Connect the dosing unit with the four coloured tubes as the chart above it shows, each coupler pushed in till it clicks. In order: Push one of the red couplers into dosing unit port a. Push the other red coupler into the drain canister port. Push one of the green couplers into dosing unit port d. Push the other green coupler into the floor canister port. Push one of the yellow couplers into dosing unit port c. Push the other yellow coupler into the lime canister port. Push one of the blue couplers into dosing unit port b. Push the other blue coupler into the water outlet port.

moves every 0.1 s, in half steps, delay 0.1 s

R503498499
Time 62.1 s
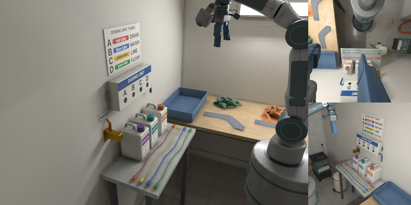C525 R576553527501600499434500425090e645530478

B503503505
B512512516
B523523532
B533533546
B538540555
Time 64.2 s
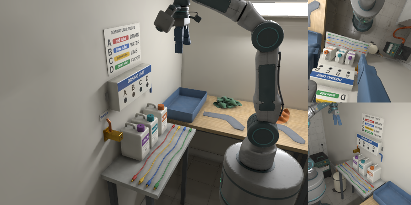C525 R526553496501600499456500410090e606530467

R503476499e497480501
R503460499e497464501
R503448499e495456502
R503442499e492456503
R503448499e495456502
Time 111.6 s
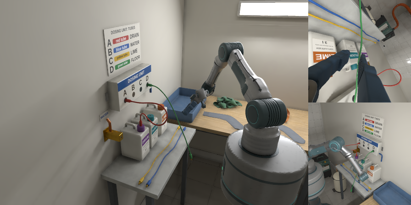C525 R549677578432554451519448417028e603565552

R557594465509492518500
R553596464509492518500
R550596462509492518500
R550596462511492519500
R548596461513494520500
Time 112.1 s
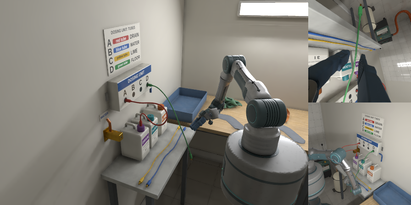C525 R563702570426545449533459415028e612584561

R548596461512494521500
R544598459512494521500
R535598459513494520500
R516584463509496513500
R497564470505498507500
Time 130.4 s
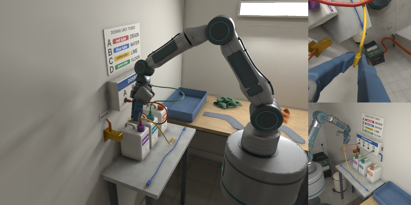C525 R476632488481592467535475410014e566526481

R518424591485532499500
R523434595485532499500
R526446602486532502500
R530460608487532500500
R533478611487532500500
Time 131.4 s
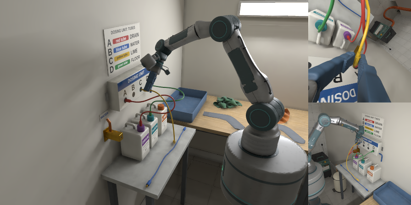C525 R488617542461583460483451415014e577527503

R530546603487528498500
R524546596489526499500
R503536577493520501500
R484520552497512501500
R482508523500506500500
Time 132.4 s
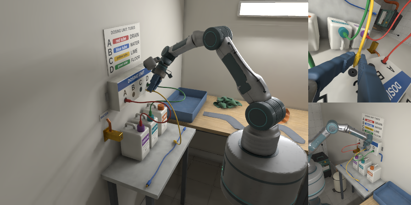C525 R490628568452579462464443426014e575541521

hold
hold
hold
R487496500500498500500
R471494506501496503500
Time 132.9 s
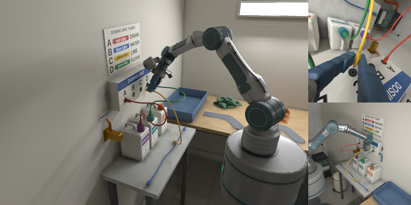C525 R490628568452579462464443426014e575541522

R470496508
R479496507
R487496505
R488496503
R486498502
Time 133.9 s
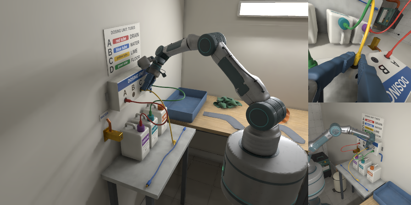C525 R481628571452579461466442426014e569548525

R470498512
R464500514504504506500
R461500517
hold
R470500512
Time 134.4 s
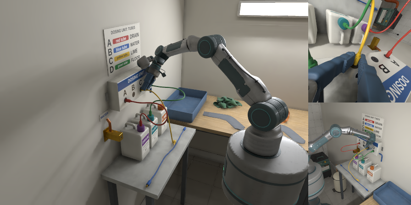C525 R481628572453579460466442426014e567552527

R481500506505502504500
R492498503
R499498497504500502500
R502498496
hold
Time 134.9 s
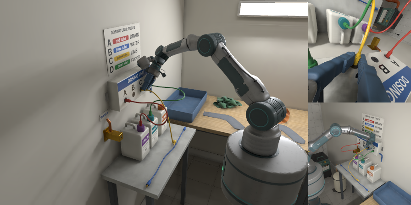C525 R481628572453579461466443425014e568549526

hold
R494498499
R490498502501502503500
R482498505
R476498508
R470498512503504504500
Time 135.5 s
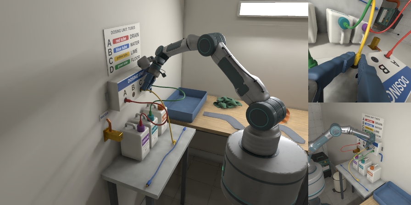C525 R481628572452579461466442426014e568549526

R462498515
R458500517505504507500
R457500519
R457500519
R458500517
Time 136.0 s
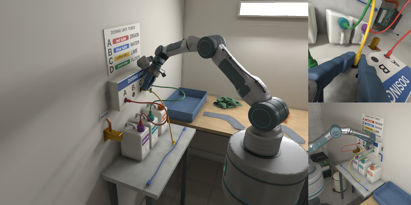C525 R481628572453579460466442426014e567552527

R470500512504504506500
R481498506505502504500
R493498501
R499498497504502502500
R502498496
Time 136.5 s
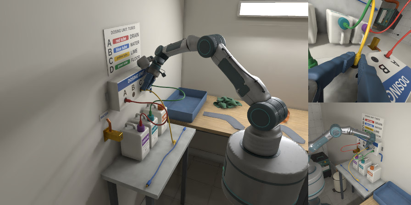C525 R481628572453579461466442426014e568550526

hold
hold
R499498497500500500510
hold
hold
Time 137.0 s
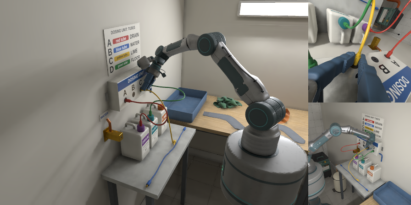C525 R481628572452579461466443425014e569548525

hold
R504496495
R506498492
R508500488499500497500
R504502487497500496500
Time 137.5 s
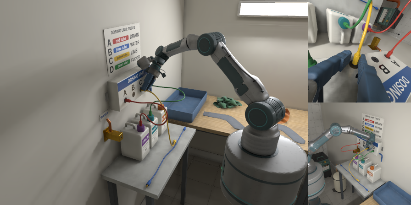C525 R481628572452579461466443426024e569548525

R499504488497500496500
R497504492
hold
hold
hold
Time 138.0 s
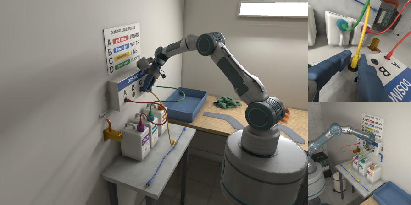C525 R481629570454579460465442426024e568548525

hold
R504498497500500500476
R503500499
R497498501500502500500
R490498502502502501500
R484498506
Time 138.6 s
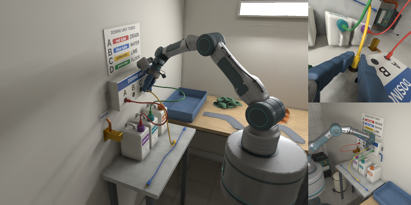C525 R481630570454579460464442427016e568548525

R476498508503502504500
R467498513
R458498517504504506500
R455498518
R462500515
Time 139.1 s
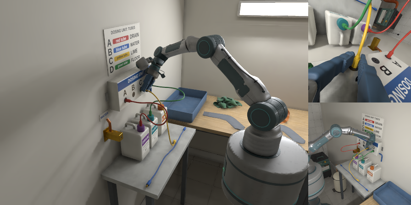C525 R480630571454579460464442427015e566552527

R462500515
R464500514
R477500507503502504500
R491498500
R500498496502500501500
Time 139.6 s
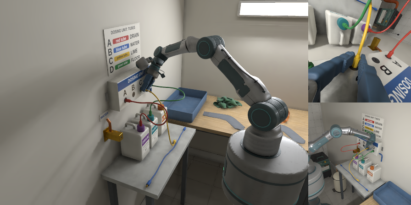C525 R480629571454579460464442427015e566553527

R509498491500500500500
R510498489
hold
hold
R510498489499500497513
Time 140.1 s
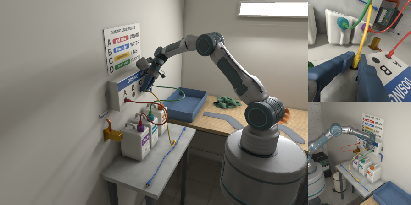C525 R480629571453579461464442426015e568548525

hold
hold
hold
R504494500
R518478504
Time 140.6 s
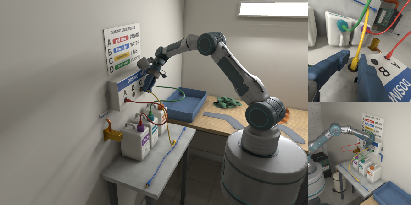C525 R482629570454579460464442427028e569548525

R541456507502498501500
R572442517506494501500
R591446528513490502500
R599464544520484501500
R600482555525478499500
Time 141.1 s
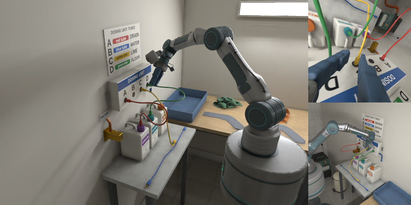C525 R496619576454581463468446422028e576541523

R600504560526474497500
R599518561527472495500
R595538555527470495500
R592552549525470494500
R586568542521470494500
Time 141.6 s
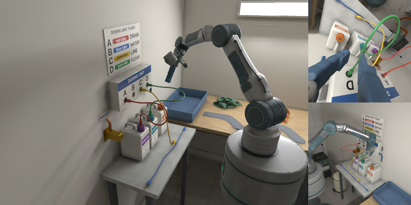C525 R521623591463589473488466406028e586539526

R583576540516470494500
R577580538514470494500
R576582535513470495500
R575584530513470495500
R575586525513468495500
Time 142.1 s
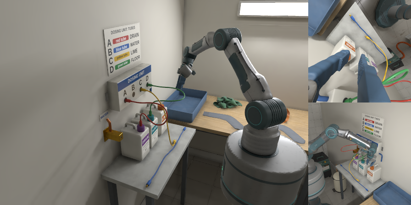C525 R541644602473593476514479403028e590544534

R569586518513466495500
R565584509512464493500
R556578494512464493500
R550570484512462493500
R550564471512462493500
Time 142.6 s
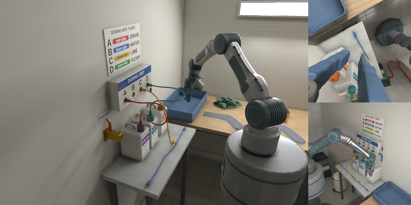C525 R558666604484596479543488410028e593551541

R554562462510462494500
R564560451507464499500
R572562444505466503500
R565560434503466504500
R546558424503464504500
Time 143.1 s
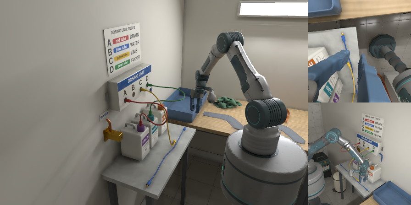C525 R573683593490598482569494428028e596550541

R507550426504462500500
R472540429505462494500
R441530438506462492500
R422524445509462491500
R413520446509462491500
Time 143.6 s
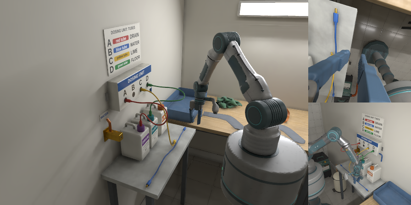C525 R569694576498599484589494455028e591550539

R406520446510462494500
R403522444509462495500
R406524446511466496500
R425528457508474497500
R450532469505482498500
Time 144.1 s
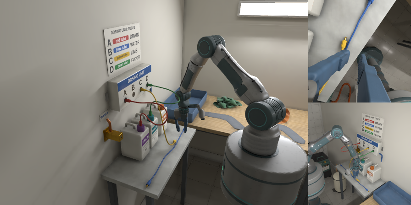C525 R546701563508600494599491485028e570552530

R477524484
R493508492501498503500
hold
hold
hold
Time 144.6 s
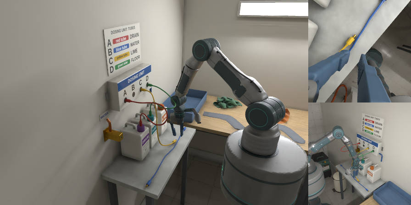C525 R541705560508600496599491491028e564556528

hold
R494502504503510499493
R488508507503522499500
R482512509503528499500
R481514511504530500500
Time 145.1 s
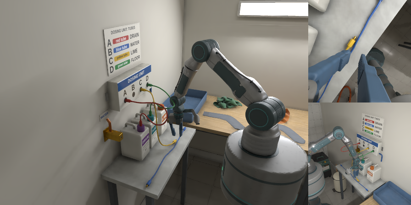C525 R539706562508600497598491481021e563557529

R482516509505532498500
R484518510504532500500
R485522508504530500500
R488530507504528500500
R491542505503518499500
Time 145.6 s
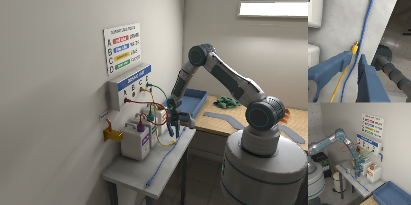C525 R535712565509600498589491455021e560563531

R495550502
R498542499
R498526499
R492510503
R486504506
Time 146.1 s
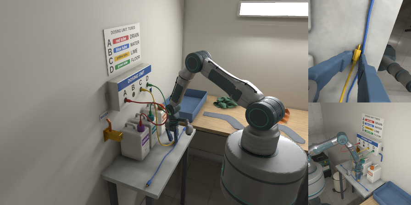C525 R533722565509600498586491450021e557572533

R488508506
R495512502
R501510498
hold
hold
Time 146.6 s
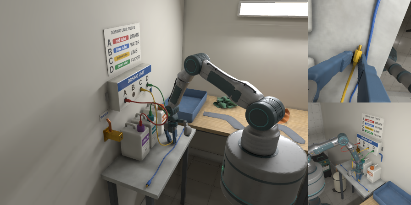C525 R531725567509600498586491450021e555576534

hold
R501496498500500500479
hold
hold
hold
R501492498
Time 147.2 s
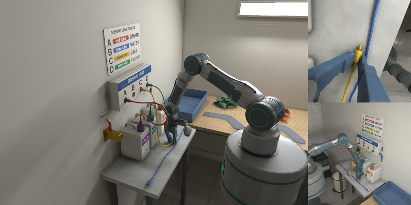C525 R532725567509600498586491450015e555576534

R501468498
R505444503504500502500
R526446528512504508500
R550470558520508514500
R563494573526510519500
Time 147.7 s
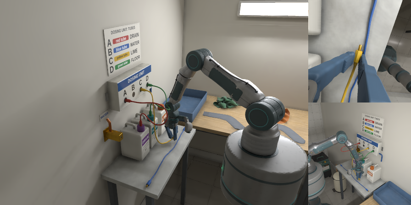C525 R533717569507600502586495449015e559568533

R561504572529510523500
R552502558526510528500
R543494545520510532500
R527480531515510534500
R510466516509510536500
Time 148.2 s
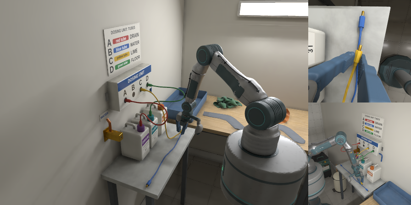C525 R547717586486596523579525443015e573565541

R489450504503512535500
R475436497498512532500
R464428500493510528500
R461428508492510525500
R462434515489510528500
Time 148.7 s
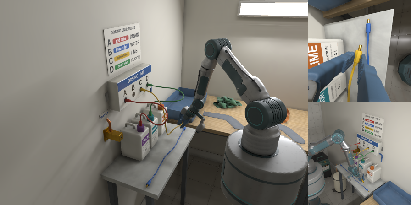C525 R544704588462588527562546437015e582557541

R464440518486508533500
R472446517484504537500
R478450514483504536500
R479452512479502534500
R479450512477502533500
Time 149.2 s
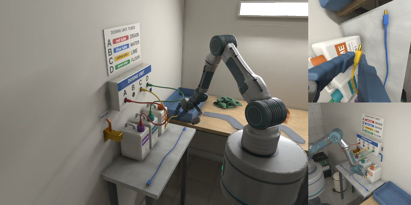C525 R535690593441578520544552427015e589553541

R475446515475502532500
R475440519474502532500
R475436519472500531500
R475436519473498529500
R476438517473496529500
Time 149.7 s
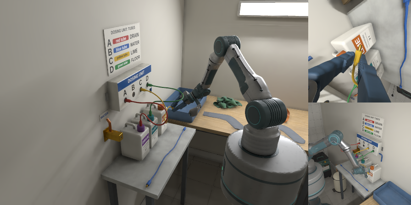C525 R529676598422562505529544415015e595555544

R479440516471494528500
R480442513471494528500
R475446510471496528500
R466448506469498527500
R457452501468496525500
